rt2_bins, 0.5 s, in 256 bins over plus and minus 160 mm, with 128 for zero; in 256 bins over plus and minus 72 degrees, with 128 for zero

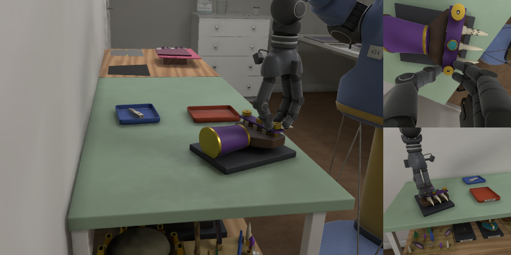R 722 92 923, 0 0 -100, -100 -8 0, 24, tips 0 -24 177, 15 23 179, -15 23 179. Camera 1366 749 1225, -49 -80 -34, -86 51 3

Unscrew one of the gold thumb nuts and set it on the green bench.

0 127 126 128 128 128 32 215 128 128 128 128 128 128 128 128 128
